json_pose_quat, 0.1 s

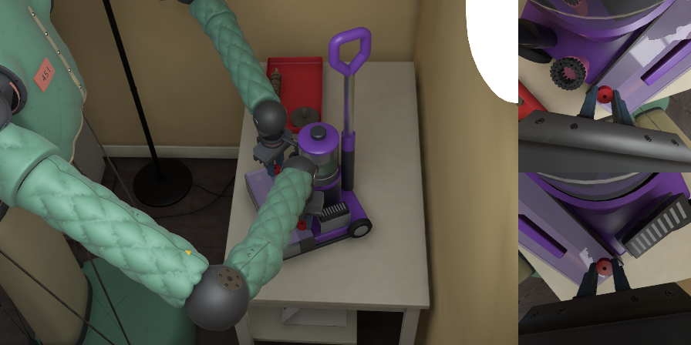R 666 -59 91, 0 0 -100, 98 -20 0, 25. L 598 129 90, 0 0 -100, -66 -75 0, 25. Base. Camera 692 -1118 1652, -7 62 -78, 100 1 -8
{"right": {"position": [0.666, -0.059, 0.091], "rotation": [0.002, 0.774, 0.633, 0.000], "gripper": 0.025}, "left": {"position": [0.598, 0.129, 0.090], "rotation": [0.001, 0.935, -0.354, -0.002], "gripper": 0.025}, "base": [0.000, 0.000, 0.000]}

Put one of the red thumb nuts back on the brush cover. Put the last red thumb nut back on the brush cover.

{"right": {"position": [0.667, -0.058, 0.090], "rotation": [-0.001, 0.903, 0.430, 0.001], "gripper": 0.000}, "left": {"position": [0.599, 0.129, 0.089], "rotation": [0.001, 0.825, -0.566, 0.000], "gripper": 0.000}}
